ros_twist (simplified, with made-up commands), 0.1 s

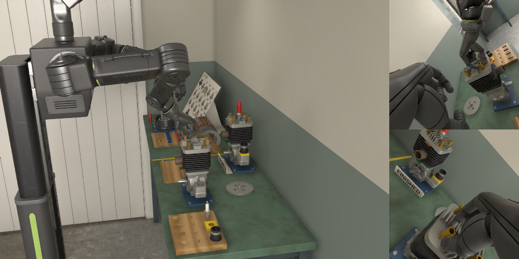R 452 33 232, 4 1 -100, 99 12 4, 10, tips 13 24 104, 13 55 105, 5 36 62, -8 34 55, -18 33 49. L 447 228 314, 12 -29 -95, -35 88 -31, 18, tips 14 -18 90, 14 -60 91, 5 -36 62, -8 -34 55, -18 -32 50. Base. Camera 230 -1392 776, 17 93 -34, 98 -18 -2

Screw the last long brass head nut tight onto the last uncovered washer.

right_twist: {linear: {x: -0.004, y: -0.004, z: 0.000}, angular: {x: 0.00, y: 0.00, z: 0.00}}
right_gripper: {position: 0.010}
right_thumb: {thumb_x: 0.000, thumb_y: 0.000, thumb_z: 0.000}
right_index: {index_x: 0.000, index_y: 0.000, index_z: 0.000}
right_middle: {middle_x: 0.000, middle_y: 0.000, middle_z: 0.000}
right_ring: {ring_x: 0.000, ring_y: 0.000, ring_z: 0.000}
right_little: {little_x: 0.000, little_y: 0.000, little_z: 0.000}
left_twist: {linear: {x: 0.000, y: 0.000, z: 0.000}, angular: {x: 0.00, y: 0.00, z: 0.00}}
left_gripper: {position: 0.018}
left_thumb: {thumb_x: 0.000, thumb_y: 0.000, thumb_z: 0.000}
left_index: {index_x: 0.000, index_y: 0.000, index_z: 0.000}
left_middle: {middle_x: 0.000, middle_y: 0.000, middle_z: 0.000}
left_ring: {ring_x: 0.000, ring_y: 0.000, ring_z: 0.000}
left_little: {little_x: 0.000, little_y: 0.000, little_z: 0.000}
cmd_vel: {linear: {x: 0.000, y: 0.000}, angular: {z: 0.00}}
